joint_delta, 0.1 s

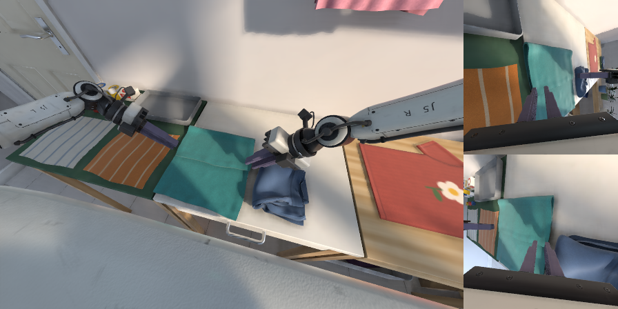R joints 118 17 -143 110 -34 9 39, 426 20 849, 9 58 -81, -1 -81 -59, 19. L joints 39 74 -49 89 -55 71 0, 436 315 848, 8 -72 -69, -1 -70 72, 19. Torso joints 324. Base. Head 14 54. Camera 141 18 1283, 57 14 -81, 25 -97 0

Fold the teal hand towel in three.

R518515506504499530493504 L512503507485503532484504 B500500500
